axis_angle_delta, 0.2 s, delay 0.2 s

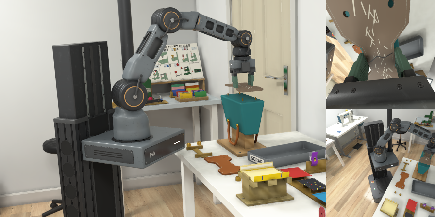R 341 411 275, 1 0 -100, 75 67 1, 55. Base. Camera 1114 -1377 543, -54 82 -18, 84 54 -6

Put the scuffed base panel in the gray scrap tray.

position: 8.9 -3.7 3.4; rotation: 0.00 0.01 -1.00 18.2; gripper: 4.9
base: 0.0 0.0 0.0
